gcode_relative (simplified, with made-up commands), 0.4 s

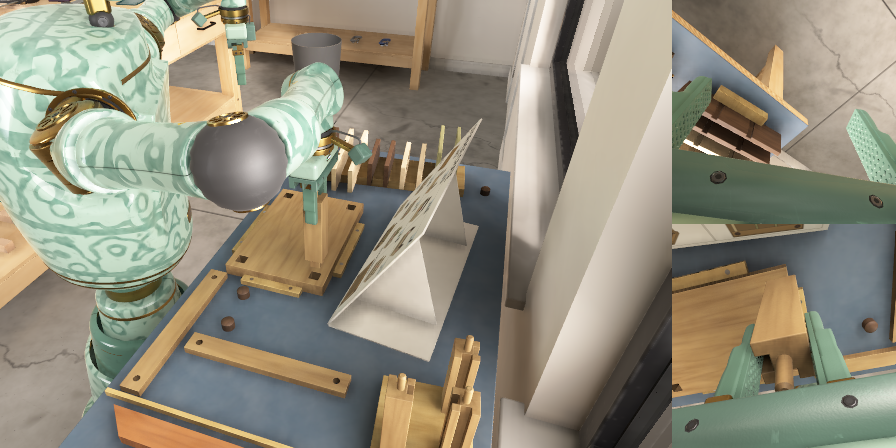R 397 -202 199, 0 -2 -100, -48 -88 1, 34. L 296 347 259, 0 0 -100, 0 100 0, 110. Base. Camera 297 -881 682, 16 78 -60, 98 -19 0

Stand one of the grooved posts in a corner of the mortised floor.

T1 G91 G1 X0.0 Y15.2 Z-29.2 A0.1 B-0.3 C-0.5 S23.2
